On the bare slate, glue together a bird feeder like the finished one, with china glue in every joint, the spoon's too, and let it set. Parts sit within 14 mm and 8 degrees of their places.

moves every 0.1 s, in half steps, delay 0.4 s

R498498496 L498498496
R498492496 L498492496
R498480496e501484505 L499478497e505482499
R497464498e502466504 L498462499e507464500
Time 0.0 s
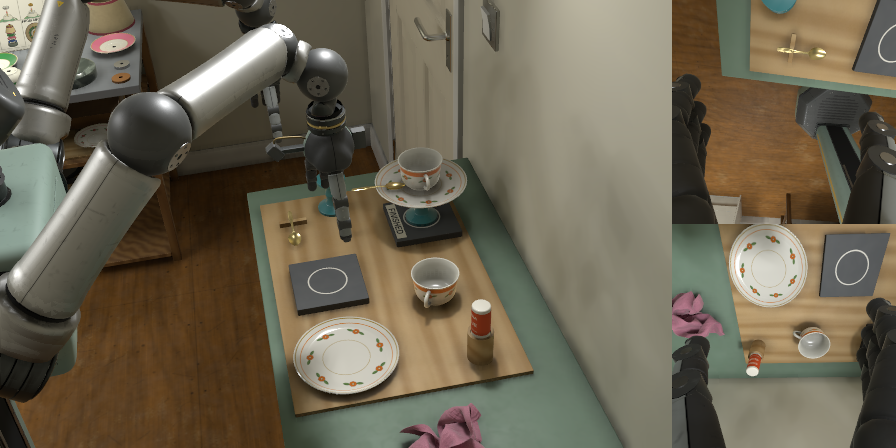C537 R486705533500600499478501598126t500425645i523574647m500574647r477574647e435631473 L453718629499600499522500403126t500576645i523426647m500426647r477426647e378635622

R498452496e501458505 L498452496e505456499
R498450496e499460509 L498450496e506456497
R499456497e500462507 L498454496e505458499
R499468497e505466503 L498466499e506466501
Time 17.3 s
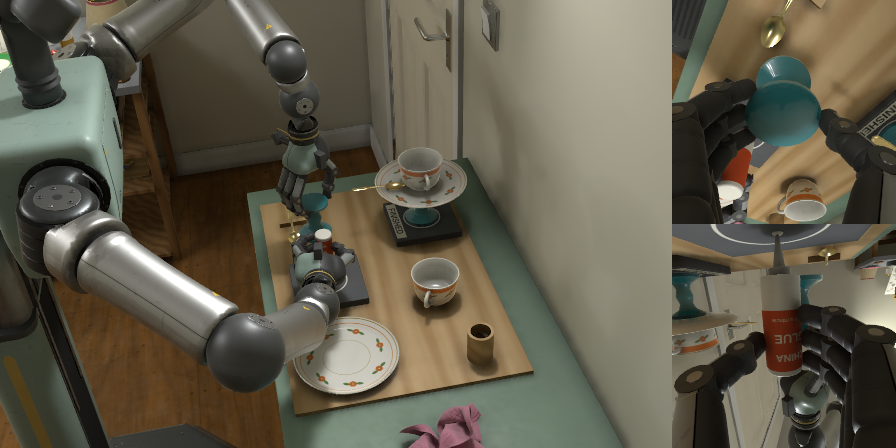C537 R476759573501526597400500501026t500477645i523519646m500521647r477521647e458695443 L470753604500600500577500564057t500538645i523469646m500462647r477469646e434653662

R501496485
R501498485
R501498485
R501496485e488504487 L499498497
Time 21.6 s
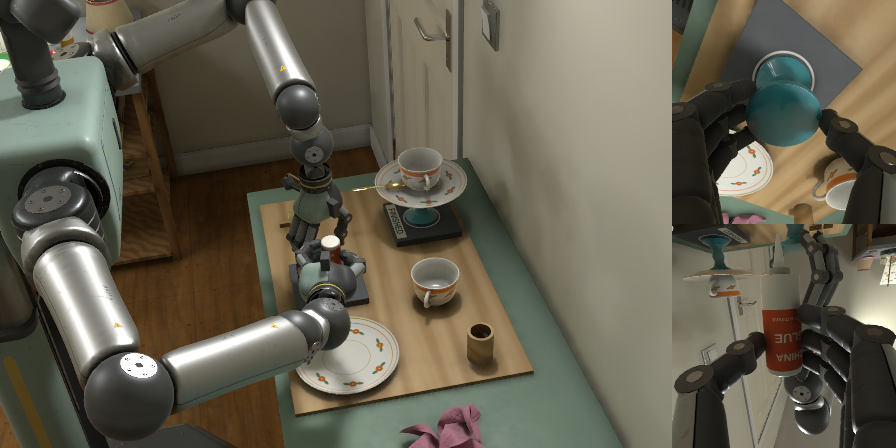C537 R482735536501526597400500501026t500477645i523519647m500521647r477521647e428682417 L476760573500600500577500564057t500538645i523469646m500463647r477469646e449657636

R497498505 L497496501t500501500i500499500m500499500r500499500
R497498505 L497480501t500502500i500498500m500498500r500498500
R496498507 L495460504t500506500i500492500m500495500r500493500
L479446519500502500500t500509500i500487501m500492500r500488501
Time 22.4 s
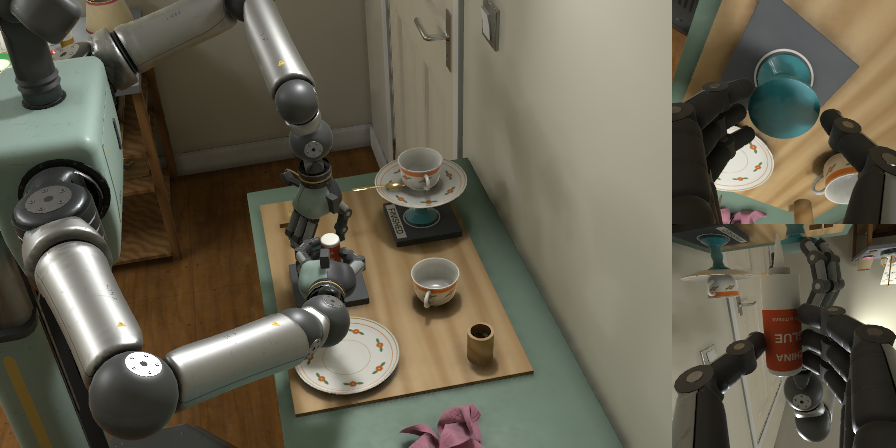C537 R482735538501526597400500501026t500477645i523519647m500521647r477521647e429682417 L476756573500600500577500564064t500542645i523466646m500459647r477466646e449655637

R485500591 L435478561500510500500m500501500e446456553
R482502596 L446482549499508502500e455470544
R483504595 L459486535499506502500e468492536
R485506578 L478492520502504501500e485498517
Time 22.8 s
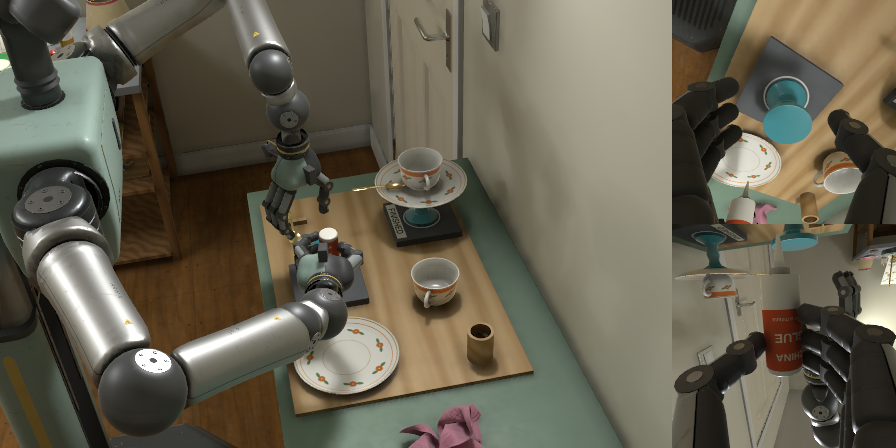C537 R480735544501526597400500501026t500477645i523519647m500521647r477521647e433683419 L465746583500600500581500559076t500548645i523455647m500453647r477455647e441649649

R491506554
R494502526
hold
hold
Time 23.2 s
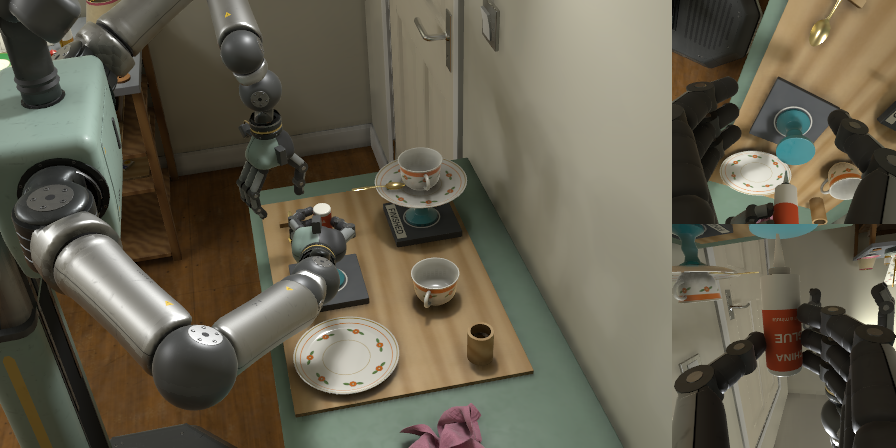C537 R478736561501526597400500501026t500477645i523519647m500521647r477520647e447685430 L455742593500600499584500554076t500548645i523455647m500454647r477454646e431643660

R497498501
hold
R499504502
R498508499
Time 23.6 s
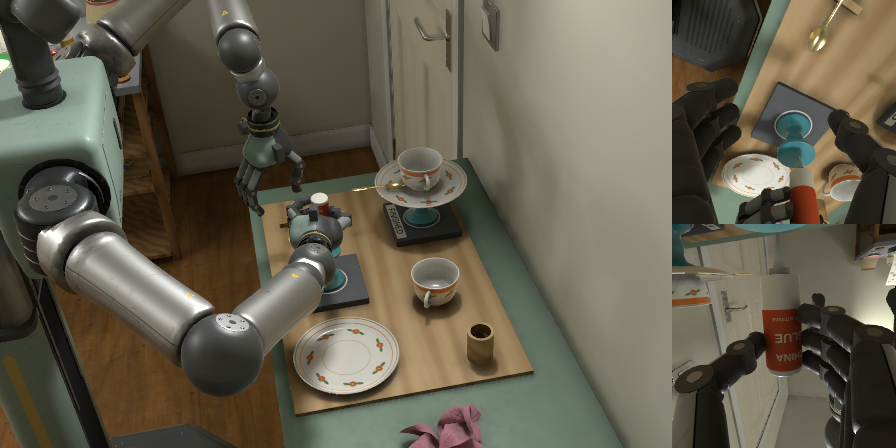C537 R476737571501526597400500501026t500477645i523519647m500521647r477520647e452687435 L454742595500600500585500553076t500548645i523455647m500454647r477454646e430642660

R498510499
R497510501
R497510501
R497510501
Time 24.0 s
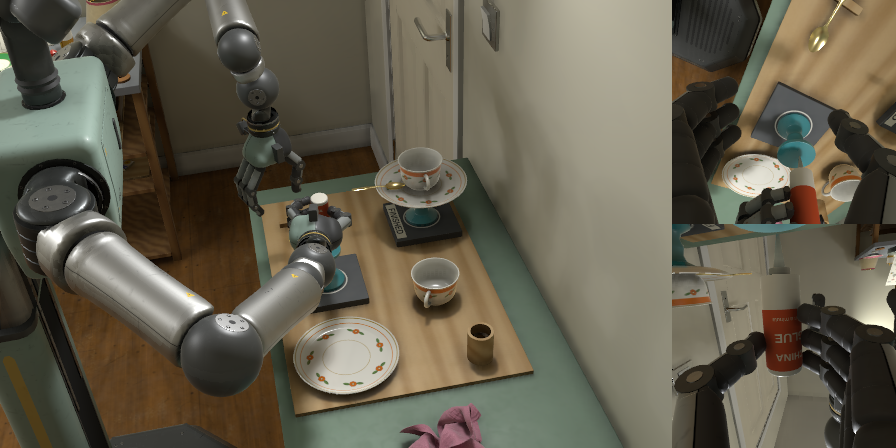C537 R476737571501526597400500501026t500477645i523519647m500521647r477520647e452687435 L454742595500600500585500553076t500548645i523455647m500454647r477454646e430642660

R497498501
hold
hold
hold
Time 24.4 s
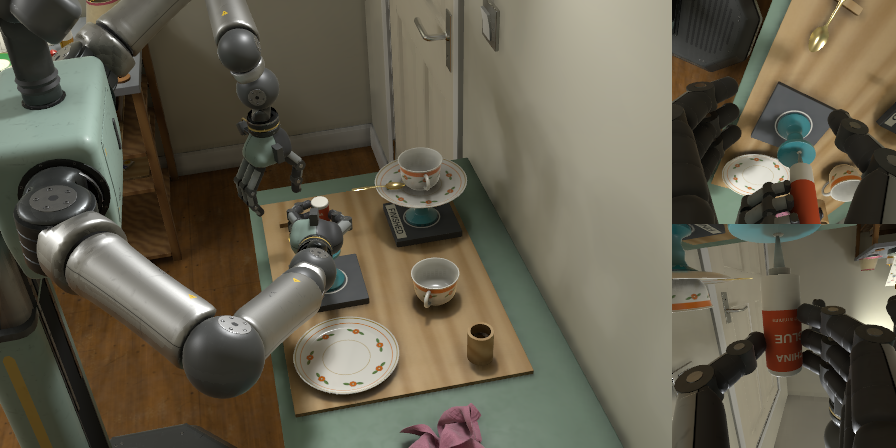C537 R476739571501526597400500501026t500477645i523519647m500521647r477520647e452688435 L453742595500600500585500553076t500548645i523455647m500454647r477454646e430642660

hold
hold
R497498492
R500496487
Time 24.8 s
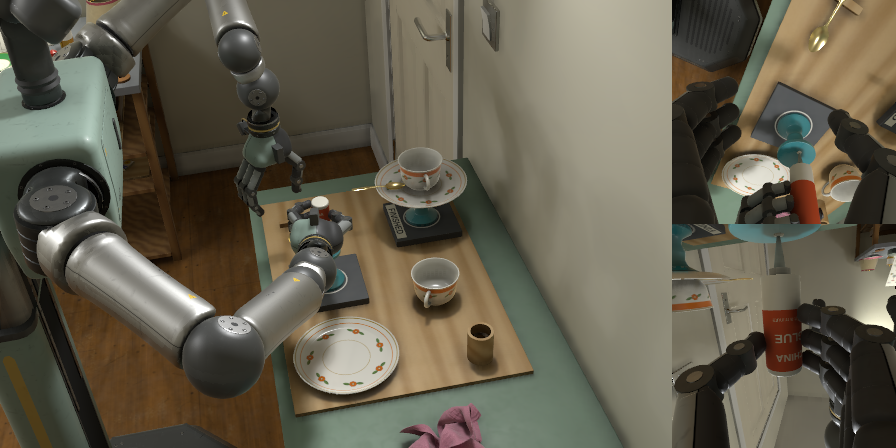C537 R476739571501526597400500501026t500477645i523519647m500521646r477520647e452688435 L454742595500600500585500553076t500548645i523455647m500454647r477454646e430642660

R501496485
R500496482
R502488474
R504480462
R511486434
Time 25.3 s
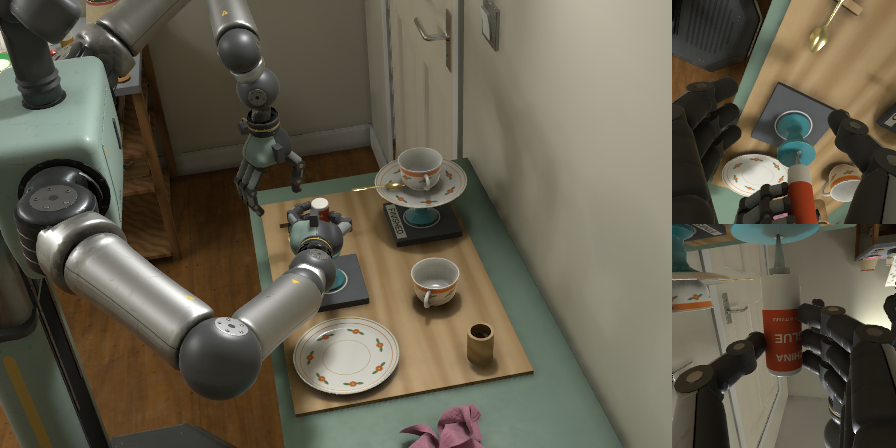C537 R476739570501526597400500501026t500477645i523519647m500521647r477520647e451688434 L454742595500600500585500553076t500548645i523455647m500454647r477454646e430642660

R518502412
R519528406t500512496i500496498
R518546412e464502475
R517556414e474504485
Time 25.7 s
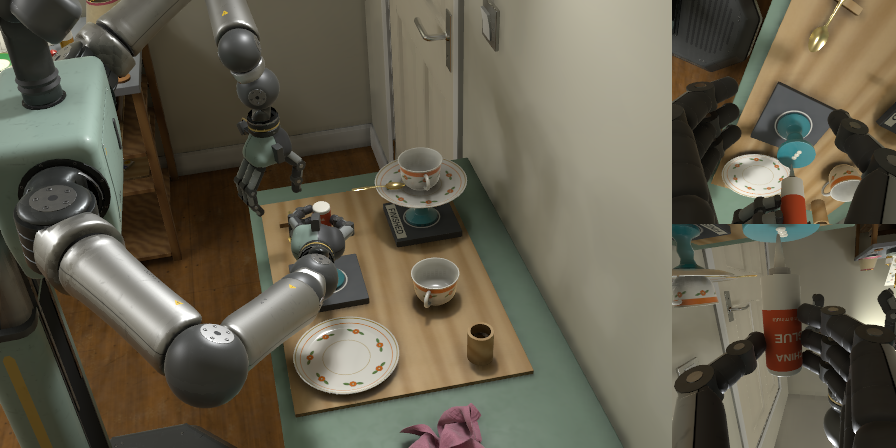C537 R477737564501526597400500501026t500477645i523519647m500521647r477520647e447686430 L454742595500600500585500553076t500548645i523455647m500454647r477454646e430642660

R518554417
R517558414
R515552418
R511542434
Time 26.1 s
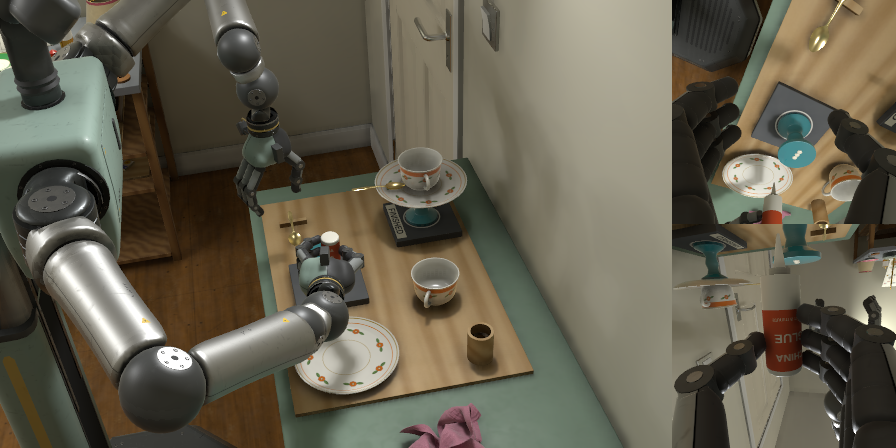C537 R481742544501526597400500501026t500477645i523519646m500521646r477520647e436686421 L453742595500600500585500553076t500548645i523455647m500454647r477454646e430642660

R507530454
R505516478
hold
hold
